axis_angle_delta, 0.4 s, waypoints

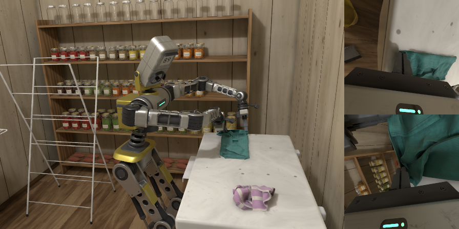R 390 312 886, 15 68 -72, 11 -73 -67, 2. L 516 342 887, 21 -31 -93, 13 -93 34, 2. Base. Camera 724 -1401 1535, -35 89 -30, 93 36 -4

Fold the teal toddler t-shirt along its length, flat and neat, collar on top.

right position: 0.0 0.1 -0.1; rotation: -0.65 0.28 -0.70 0.7; gripper: 1.6
left position: -0.1 0.1 0.1; rotation: -0.93 0.37 0.01 0.5; gripper: 1.8
base: 0.0 0.0 0.0
